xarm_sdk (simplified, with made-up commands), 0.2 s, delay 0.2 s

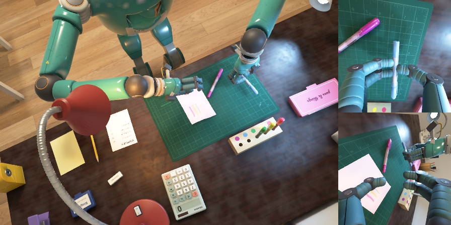R 543 38 842, 15 82 -56, 33 49 81, 32, tips 0 -25 129, 12 24 131, -12 24 131. L 560 227 787, -1 5 -100, -7 100 5, 4, tips 0 12 128, 12 -9 130, -12 -9 130. Base. Camera 889 -132 1619, -37 5 -93, 41 90 -11
right.set_servo_cartesian([542.7, 38.0, 841.5, 124.5, -11.2, 161.9])
right.set_gripper_position(219)
right.move_thumb(0.0, -25.3, 129.1)
right.move_index(11.5, 24.2, 130.7)
right.move_middle(-11.5, 24.2, 130.5)
left.set_servo_cartesian([559.5, 227.2, 787.2, 177.1, -0.3, -176.0])
left.set_gripper_position(25)
left.move_thumb(0.0, 11.6, 128.4)
left.move_index(11.5, -9.4, 129.9)
left.move_middle(-11.5, -9.2, 130.0)
base.move(0.0, 0.0, 0.0)

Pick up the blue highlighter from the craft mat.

right.set_servo_cartesian([506.4, 25.3, 830.9, 131.5, 0.1, 168.6])
right.move_thumb(0.0, -25.4, 129.0)
right.move_index(11.5, 24.3, 130.6)
right.move_middle(-11.5, 24.3, 130.4)
left.set_servo_cartesian([562.6, 184.4, 797.0, 168.6, -0.2, -141.0])
left.set_gripper_position(0)
left.move_thumb(0.0, -3.5, 117.9)
left.move_index(11.5, 3.4, 122.6)
left.move_middle(-11.5, 4.5, 121.6)
base.move(0.0, 0.1, 0.0)
